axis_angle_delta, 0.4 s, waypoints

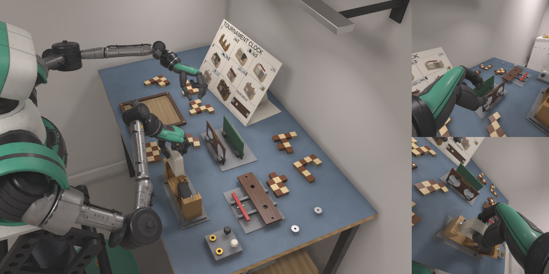R 435 7 171, -1 -12 -99, 100 0 -1, 27, tips 16 25 124, 24 67 125, 6 67 126, -10 42 56, -22 42 51. L 594 221 206, -5 -63 -77, -88 39 -26, 22, tips 15 -28 124, 24 -65 125, 7 -66 125, -10 -40 66, -22 -38 60. Base. Camera 197 -835 1096, 28 66 -70, 92 -39 0

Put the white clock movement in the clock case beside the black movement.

right position: -0.1 0.1 -0.4; rotation: 1.00 0.07 0.01 1.1; gripper: 1.2; thumb: 0.2 2.1 -0.6; index: -0.2 -1.0 -0.3; middle: 0.0 -1.1 -0.4; ring: 0.0 0.0 0.0; little: 0.0 0.0 0.0
left position: 0.0 0.0 0.0; gripper: 2.2; thumb: 0.0 0.0 0.0; index: 0.0 -0.1 0.0; middle: 0.0 0.0 0.0; ring: 0.0 0.0 0.0; little: 0.0 0.0 0.0
base: 0.0 0.0 0.0
